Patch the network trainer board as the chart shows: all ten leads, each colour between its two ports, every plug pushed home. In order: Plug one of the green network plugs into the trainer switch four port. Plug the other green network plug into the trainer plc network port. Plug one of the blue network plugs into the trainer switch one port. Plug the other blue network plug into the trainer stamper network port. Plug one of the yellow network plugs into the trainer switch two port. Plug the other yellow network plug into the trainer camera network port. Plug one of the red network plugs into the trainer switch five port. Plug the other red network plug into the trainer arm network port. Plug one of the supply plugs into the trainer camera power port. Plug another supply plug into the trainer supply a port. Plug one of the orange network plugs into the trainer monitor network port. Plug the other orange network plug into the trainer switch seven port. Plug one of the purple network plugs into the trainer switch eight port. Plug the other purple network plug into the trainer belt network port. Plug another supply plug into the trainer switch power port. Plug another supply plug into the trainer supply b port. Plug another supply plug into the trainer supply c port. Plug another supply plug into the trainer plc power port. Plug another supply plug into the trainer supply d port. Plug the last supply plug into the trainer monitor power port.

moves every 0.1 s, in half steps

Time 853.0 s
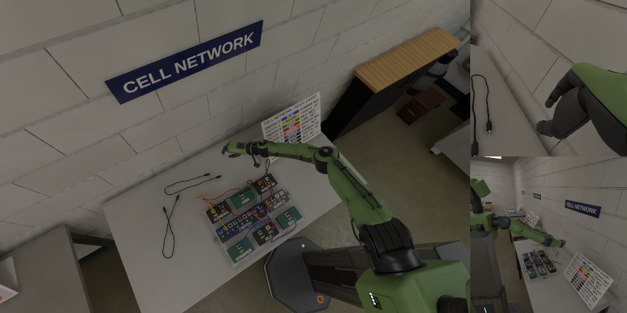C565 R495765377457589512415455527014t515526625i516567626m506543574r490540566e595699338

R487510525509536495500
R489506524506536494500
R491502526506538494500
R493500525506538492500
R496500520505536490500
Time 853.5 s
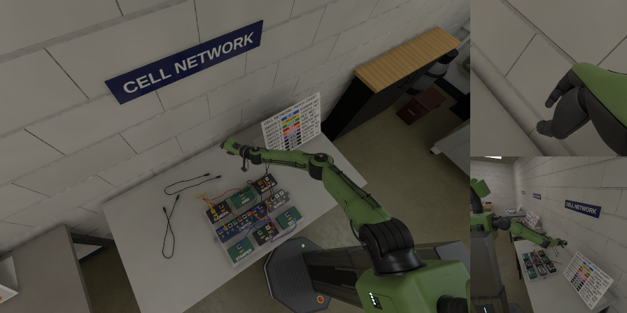C565 R493767384470590530427457553014t515526625i516567626m506543574r490540566e590706333

R498496520503536489500
R499492517500536487500
R502488514498536486500
R505486511496534487500
R509482510495534485500
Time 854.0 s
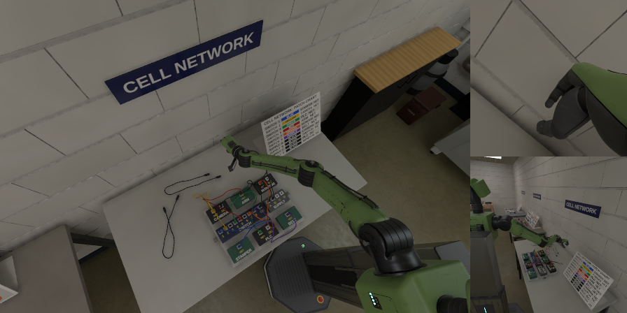C565 R494765389492593537444465575014t515526625i516567626m506543574r490540566e579710327

R515480508493534483500
R517476507491532484500
R520474504489532485500
R523470501487532483500
R525470499485530484500
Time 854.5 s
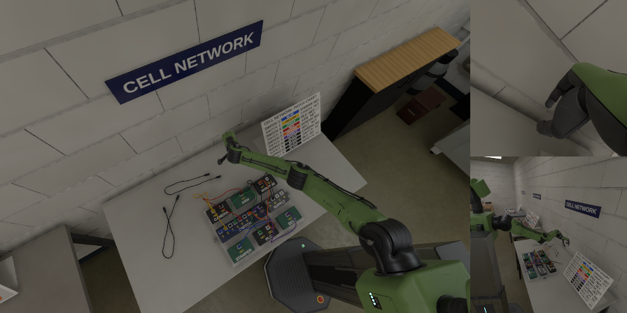C565 R499759390516595526466481592014t515526625i516567626m506543574r490540566e567706323

R526470496483530484500
R528470489481528485500
R526472484481524485500
R519480486486516490500
hold
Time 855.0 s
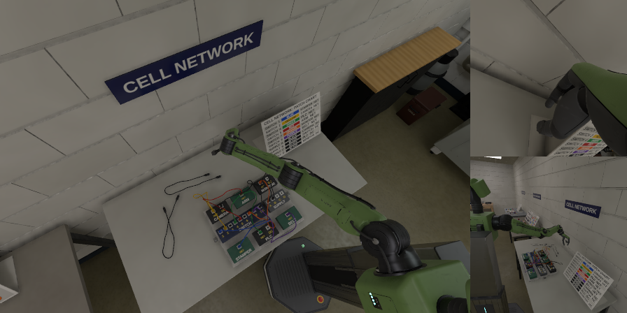C565 R506752387532595505487500599014t515526625i516567626m506543574r490540566e558699322

hold
hold
hold
B500500508
B500500523
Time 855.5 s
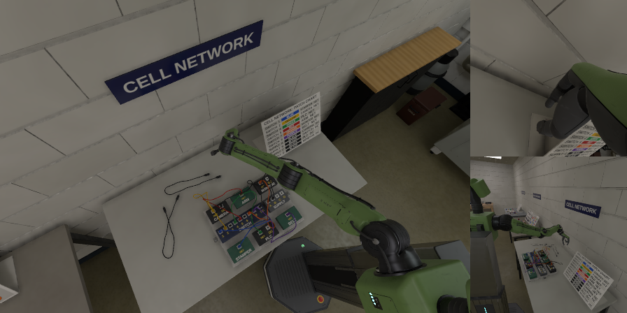C565 R504752385532594505485500599014t515526625i516567626m506543574r490540566e558699321

R496500495 B500500541
B500500552
R496500493500500500500 B500500554
B500500544
R502498502 B500500527
